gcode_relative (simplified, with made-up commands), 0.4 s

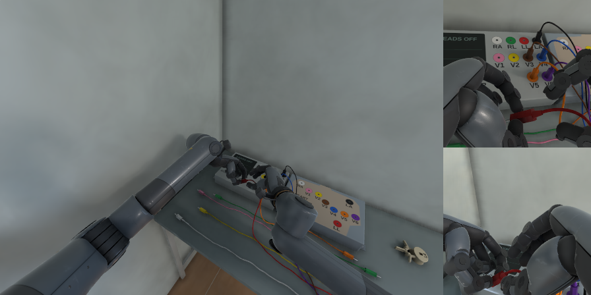R 575 -91 197, 50 55 -67, 86 -41 30, 23, tips 17 27 124, 25 66 125, 6 66 125, -13 41 66. L 601 -59 152, -51 -48 -71, -85 39 35, 0, tips 16 -34 107, 25 -57 109, 6 -45 63, -14 -43 56. Base. Camera 137 2 668, 80 2 -61, 3 -100 0

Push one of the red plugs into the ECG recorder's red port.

T1 G91 G1 X11.8 Y16.3 Z-21.0 A0.7 B0.6 C-0.5 S14.1
T1 M100 (thumb) -0.1 5.6 0.1
T1 M100 (index) -0.1 -4.9 0.0
T1 M100 (middle) 0.0 -4.9 0.0
T2 G91 G1 X0.0 Y0.0 Z0.0 A0.0 B0.0 C0.0 S0.0
